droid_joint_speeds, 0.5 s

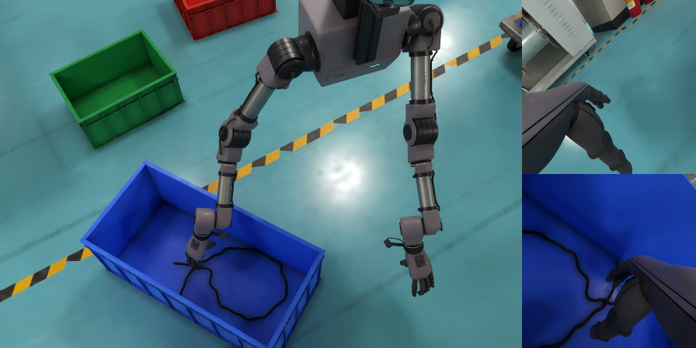R joints -5 35 49 27 -34 38, 269 -639 149, -17 19 -97, 59 -77 -25, 78, tips 15 0 124, 25 93 125, 5 93 125, -15 93 122, -38 93 107. L joints 39 -11 25 156 29 -158, 619 26 220, 0 0 -100, -100 0 0, 96, tips 15 12 123, 26 -105 124, 5 -106 125, -16 -106 122, -40 -102 103. Torso joints 13. Base. Camera 1057 -559 1956, -50 11 -86, 30 95 -6

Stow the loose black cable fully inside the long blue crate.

[-0.32, 0.46, 0.84, 0.23, -0.70, 0.36, 0.18, 0.000, 0.000, 0.000, 0.000, 0.000, 0.000, 0.000, 0.000, 0.000, 0.000, 0.000, 0.000, 0.000, 0.000, 0.000, 0.00, 0.00, 0.00, 0.01, 0.00, -0.01, 0.00, 0.000, 0.000, 0.000, 0.000, 0.000, 0.000, 0.000, 0.000, 0.000, 0.000, 0.000, 0.000, 0.000, 0.000, 0.000, 0.000, 0.000, 0.000, 0.000]
